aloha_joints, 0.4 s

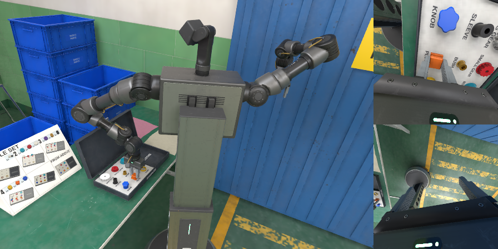R joints -11 126 12 120 -69 29 133, 374 -492 1299, 0 0 -100, -1 -100 0, 110. L joints 29 60 -115 130 -17 -65 91, 102 313 862, 0 0 -100, 45 89 0, 29. Torso joints 932. Base. Camera -997 122 1845, 87 -6 -50, -3 -100 8
[0.510, 1.048, -2.005, 2.270, -0.304, -1.136, 1.596, 0.26, -0.200, 2.193, 0.208, 2.093, -1.208, 0.506, 2.324, 1.00, 0.932, 0.000, 0.000, 0.000]

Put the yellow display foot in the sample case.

[0.516, 1.050, -2.006, 2.281, -0.320, -1.141, 1.612, 0.40, -0.200, 2.193, 0.208, 2.093, -1.208, 0.506, 2.325, 1.00, 0.932, 0.000, 0.000, 0.000]
